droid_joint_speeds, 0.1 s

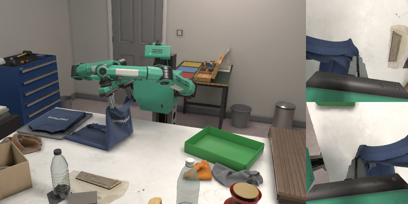R joints 111 33 -78 112 -63 84 -3, 459 -28 1086, 2 36 -93, 100 -5 0, 4. L joints 119 -7 -105 48 -67 109 -42, 658 -42 1088, 0 28 -96, 100 -5 -1, 4. Torso joints 495. Base. Camera 1978 735 1687, -87 -35 -35, -38 93 2

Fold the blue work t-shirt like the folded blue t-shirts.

[0.00, 0.00, 0.00, 0.00, 0.00, 0.00, 0.00, 0.99, 0.00, 0.00, 0.00, 0.00, 0.00, 0.00, 0.00, 0.98, 0.000, 0.000, 0.000, 0.00]
